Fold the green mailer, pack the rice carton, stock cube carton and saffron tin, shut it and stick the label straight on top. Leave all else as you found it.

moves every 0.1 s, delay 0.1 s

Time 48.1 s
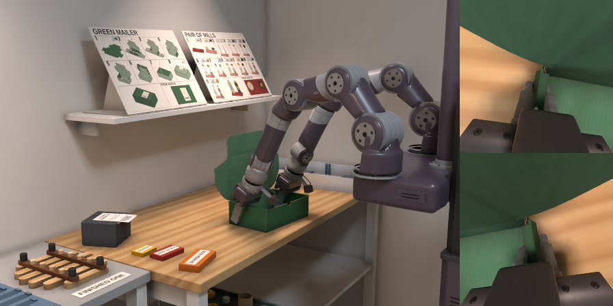C510 R543641751469591526564500577014e594532720 L505641707467590527564500577014e551532662

L499517500
hold
hold
hold
hold
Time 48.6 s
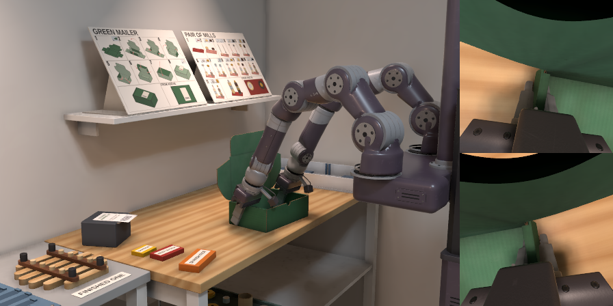C510 R543641751469591526564500576014e594532720 L505642707467591527564500577014e551533663

hold
R501514503501501501515 L498515500500500500514
hold
hold
R500514503
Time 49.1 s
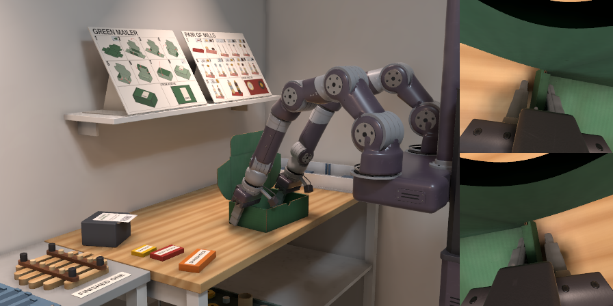C510 R543641751469591526565501576029e595531720 L505642707468591526564500577028e550533663

R501508502501500499500 L499508500499499499500
R503498500498500496500 L501498497497499497500
R505487499496500494500 L503486496496500496500
R505475499496500494500e491471507 L504474495495500495500e495484504
R509467495494500492500 L509467490493500492500
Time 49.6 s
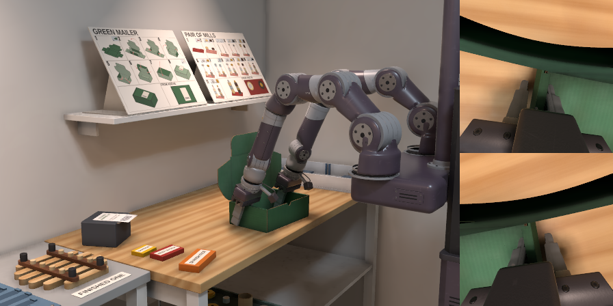C510 R544639751474594522565500576029e590525722 L507640706474594521563500577028e547526667

R511462491491499490500 L514462489492500489500
R511461489489499488500 L515461489490500488500
R511460489489499488500 L514460489490501487500
R523469491491498491500 L514470476492506491500
R539481494495497494500 L515482459495513496500
